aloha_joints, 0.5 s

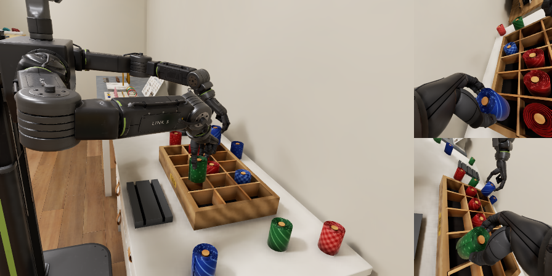R joints 72 85 -76 107 105 -53 -31, 469 -355 137, 0 1 -100, 69 72 1, 46, tips 13 9 105, 21 68 105, 5 68 105, -9 36 47, -18 35 42. L joints 87 4 -89 60 78 -53 15, 625 -106 141, -1 0 -100, -71 70 1, 46, tips 12 -10 104, 20 -69 105, 5 -68 105, -9 -35 47, -18 -35 43. Torso joints 724. Base. Camera 206 -1014 488, 36 86 -36, 93 -36 9
[1.514, 0.064, -1.556, 1.050, 1.362, -0.926, 0.264, 0.56, 0.012, -0.010, 0.104, 0.020, -0.069, 0.105, 0.005, -0.068, 0.105, -0.009, -0.035, 0.047, -0.018, -0.035, 0.043, 1.250, 1.475, -1.319, 1.862, 1.836, -0.929, -0.533, 0.57, 0.013, 0.009, 0.105, 0.021, 0.068, 0.105, 0.005, 0.068, 0.105, -0.009, 0.036, 0.047, -0.018, 0.035, 0.042, 0.724, 0.000, 0.000, 0.000]

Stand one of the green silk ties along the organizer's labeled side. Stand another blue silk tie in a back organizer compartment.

[1.507, 0.047, -1.580, 1.028, 1.361, -0.896, 0.267, 0.38, 0.014, -0.038, 0.098, 0.019, -0.055, 0.103, 0.005, -0.052, 0.101, -0.009, -0.035, 0.047, -0.018, -0.034, 0.044, 1.241, 1.475, -1.327, 1.860, 1.828, -0.913, -0.536, 0.39, 0.015, 0.038, 0.099, 0.019, 0.053, 0.103, 0.005, 0.054, 0.102, -0.009, 0.036, 0.047, -0.018, 0.035, 0.042, 0.722, 0.000, 0.000, 0.000]
